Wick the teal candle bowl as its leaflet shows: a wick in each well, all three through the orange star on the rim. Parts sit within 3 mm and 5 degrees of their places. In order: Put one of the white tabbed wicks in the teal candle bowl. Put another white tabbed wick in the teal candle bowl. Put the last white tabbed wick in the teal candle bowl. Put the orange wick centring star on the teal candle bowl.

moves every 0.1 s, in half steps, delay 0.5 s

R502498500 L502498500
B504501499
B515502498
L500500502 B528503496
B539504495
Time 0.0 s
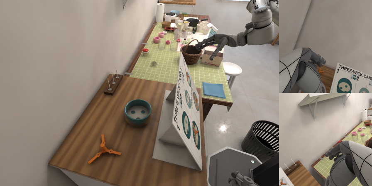C545 R583586417423560480475500597103t509490633i525612635m507613635r489613631e669546476 L560576267485544589598519507104t509510633i525388635m506387635r489387631e618642218

B546505494
B548506493
R506498500 B545506493
B536504495
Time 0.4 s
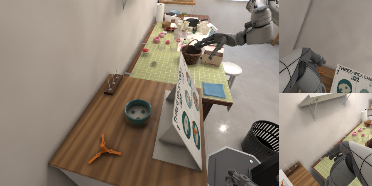C545 R580586418422560480475500597103t509490633i525612635m507613635r489613631e667546476 L557576269485543589598520507104t509510633i525388635m506387635r489387631e615642219

B524502497
B511501498
hold
hold
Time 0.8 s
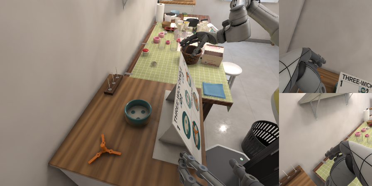C545 R561587427422560482477500597103t509490633i525612635m507613635r489613631e651547482 L535577278487544589598519505104t509510633i525388635m506387635r489387631e595642226

hold
hold
hold
hold
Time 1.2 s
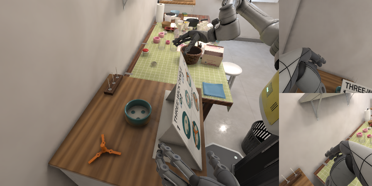C545 R554587431422560482478500598103t509490633i525612635m507613635r489613631e643546486 L526577282488544589598519504104t509510633i525388635m506387635r489387631e583642230

hold
R504498500
Ri499500500m500493500r500499500
Ri496500500m499472494r499479500
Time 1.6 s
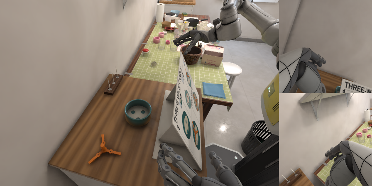C545 R555587430422560482478500598103t509490633i525612635m507613635r489613631e642546486 L527577282488544589598519504104t509510633i525388635m506387635r489387631e583642231

Ri493500500m499446474r499445485
Ri493500499m500445451r500437458
Rm501467458r501456444
Ri498502499r502485458
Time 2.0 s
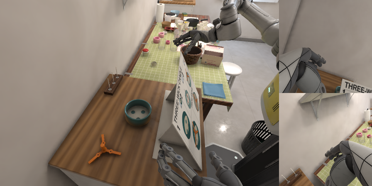C545 R555587430422560482478500598103t509490633i525612635m507612635r489613631e642546486 L527576281488544589598519504104t509510633i525388635m506387635r489387631e583642231

Rm501498492r501498481
Rm500499494r501500494
R500500500t501504501i499500500
R486502501500498498500t501507501i500496500r500500499
